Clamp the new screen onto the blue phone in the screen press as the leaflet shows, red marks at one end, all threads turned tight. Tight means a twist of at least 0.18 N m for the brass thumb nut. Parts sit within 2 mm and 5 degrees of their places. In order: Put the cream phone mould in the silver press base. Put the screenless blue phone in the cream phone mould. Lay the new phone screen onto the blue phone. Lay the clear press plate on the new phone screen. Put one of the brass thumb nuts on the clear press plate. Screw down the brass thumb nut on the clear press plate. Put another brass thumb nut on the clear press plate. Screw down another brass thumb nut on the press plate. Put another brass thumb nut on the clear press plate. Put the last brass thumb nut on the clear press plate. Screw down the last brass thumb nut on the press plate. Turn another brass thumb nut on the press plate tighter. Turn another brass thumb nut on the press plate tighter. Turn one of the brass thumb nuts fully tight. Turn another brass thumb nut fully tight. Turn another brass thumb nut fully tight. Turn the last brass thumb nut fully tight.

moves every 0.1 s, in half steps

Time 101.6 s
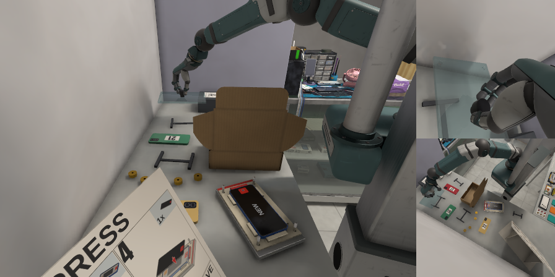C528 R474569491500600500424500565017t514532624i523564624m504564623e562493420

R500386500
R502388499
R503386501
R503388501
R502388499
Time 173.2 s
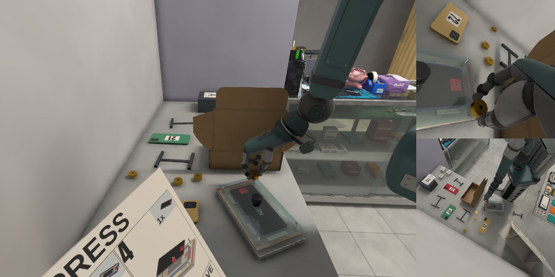C528 R533596383500600499405500532002t503535624i527559625m507545569e581458371

Rt510506498i494492497
Rt511507498i493493497
Rt512508497i493492496
Rt512509497
Ri496490497
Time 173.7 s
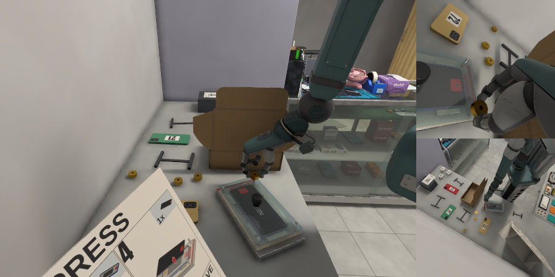C528 R533596383500600499405500532009t510530624i519563625m507545569e581458371

Rt508511497
Rt503498500i497502500
Rt502495500i499505500
Rt499495500i500505500
Rt494497500i505502500
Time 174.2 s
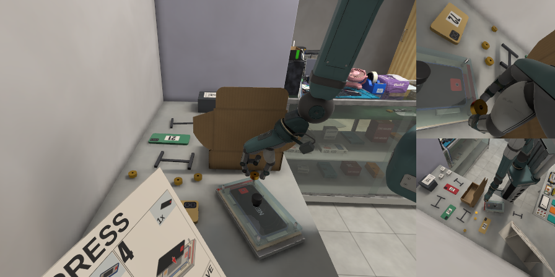C528 R533596383500600499405500532014t515526624i515567626m507545569e581458371

Rt488501500i511498500
Rt485506500i514494500
Rt488508500i511492500
Rt496509500i504492499
Rt505511499i497490498
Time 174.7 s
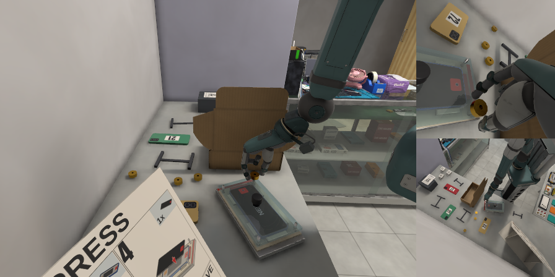C528 R533596383500600499405500532006t499531625i531561626m507545569e581458371

Rt510512499i494488497
Rt510507499i494491497
hold
Rt509506499i494492497
Rt510506499i494493497
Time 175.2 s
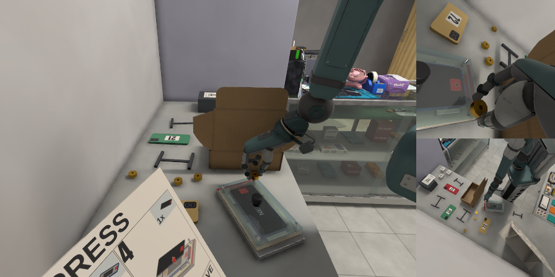C528 R533596383500600499405500532002t503535624i528559625m507545569e581458371

Rt512506498i494493497
Rt512507497i494492496
Rt512509497i494491496
Rt511510497i495490496
Ri496489497
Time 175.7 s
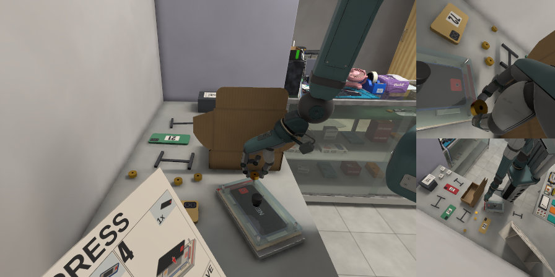C528 R533596383500600499405500532010t512529625i518564625m507545569e581458371

Rt503499500i497501500
Rt501496500i498504500
Rt500495500i500505500
Rt497496500i504503500
Rt491500500i510500500
